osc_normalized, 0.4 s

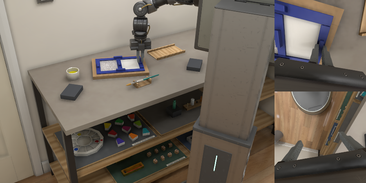R 314 42 945, 0 0 -100, 0 100 0, 110. L 310 587 842, 0 0 -100, 61 -79 0, 11. Base. Camera -1079 -151 1661, 73 40 -55, 48 -88 0

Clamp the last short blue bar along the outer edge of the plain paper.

[0.000, 0.000, 0.000, 0.000, 0.000, 0.000, -1.00, 0.002, -0.001, -0.030, 0.000, 0.000, 0.000, 1.00, 0.000, 0.000, 0.000]
